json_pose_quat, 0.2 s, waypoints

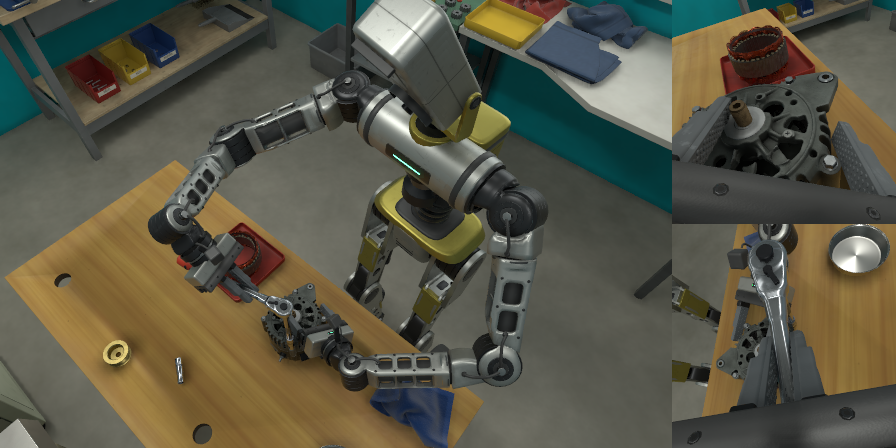R 490 -59 317, -25 64 -73, 94 35 -1, 13. L 382 -21 122, -15 -93 -33, -88 28 -39, 88. Base. Camera 656 381 1176, -39 -43 -82, -74 68 0
{"right": {"position": [0.490, -0.059, 0.317], "rotation": [0.305, -0.530, -0.764, -0.206], "gripper": 0.013}, "left": {"position": [0.382, -0.021, 0.122], "rotation": [0.351, 0.384, -0.718, 0.462], "gripper": 0.088}, "base": [0.000, 0.000, 0.000]}

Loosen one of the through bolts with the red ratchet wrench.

{"right": {"position": [0.480, -0.061, 0.317], "rotation": [0.285, -0.590, -0.721, -0.225], "gripper": 0.000}, "left": {"position": [0.384, -0.020, 0.113], "rotation": [0.332, 0.382, -0.724, 0.470], "gripper": 0.049}}
